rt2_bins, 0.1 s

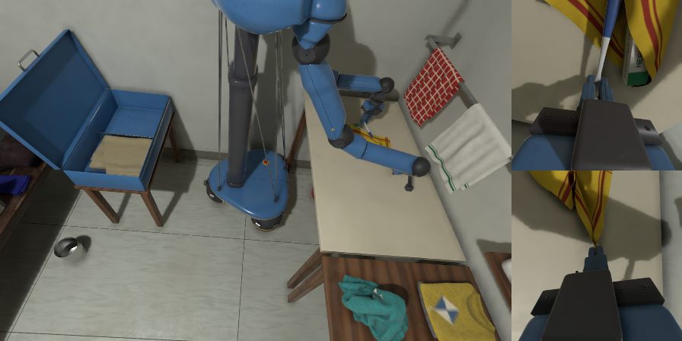R 627 -240 323, 21 58 -79, 93 13 34, 2. L 547 68 315, 0 -1 -100, -97 -23 0, 12. Base. Camera -99 -966 1215, 6 58 -81, 99 3 10

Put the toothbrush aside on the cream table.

0 128 128 128 128 128 128 255 128 129 128 128 128 128 249 128 128 128
